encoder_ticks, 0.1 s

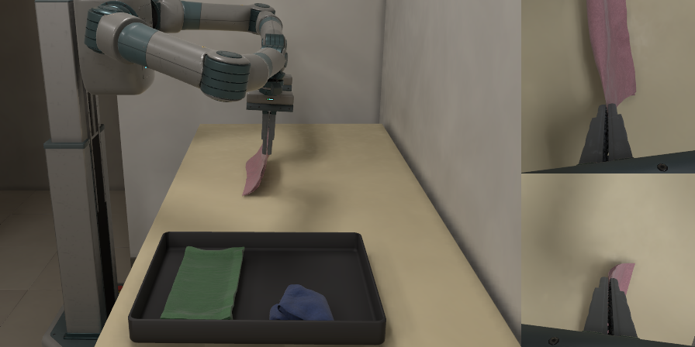R joints 77 43 -88 121 -98 90 -14, 489 -185 137, -6 0 -100, -100 -3 6, 3. L joints 86 32 -99 117 85 -83 -2, 491 108 135, -6 1 -100, -100 -3 6, 3. Torso joints 764. Base. Camera 518 -1888 653, -3 94 -33, 100 3 -1
2929,2537,1051,3424,935,3072,1890,3,3024,2408,926,3383,3016,1107,2024,3,764,0,0,2048

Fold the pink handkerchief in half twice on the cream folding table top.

2915,2490,1049,3252,965,3066,1766,6,2998,2374,929,3212,3061,1107,1883,6,764,0,0,2048
